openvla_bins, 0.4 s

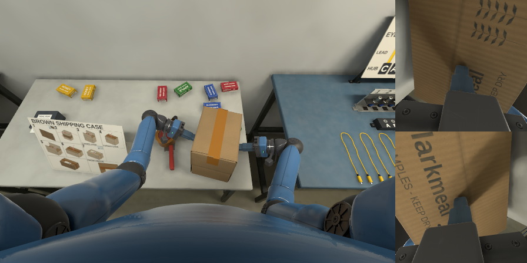R 192 73 844, -91 4 41, 34 63 69, 0. L -15 31 866, 89 41 22, 41 -48 -78, 0. Base. Head 0 61. Camera 1702, 0 -48 -88

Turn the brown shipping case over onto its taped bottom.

127 116 107 60 82 173 0 129 116 106 38 141 101 1 128 128 128 128 128
